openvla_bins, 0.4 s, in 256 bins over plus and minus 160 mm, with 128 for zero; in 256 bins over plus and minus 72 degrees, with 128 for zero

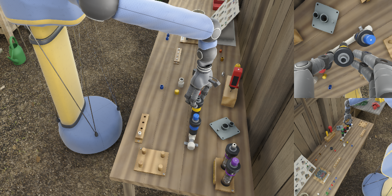R 241 6 1178, 1 71 70, -75 47 -47, 46, tips 0 -35 177, 15 34 178, -15 33 178. Base. Camera 1019, 0 -71 -70

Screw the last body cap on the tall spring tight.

129 129 127 129 183 182 51 128 129 128 128 127 128 128 128 128 128 128 128
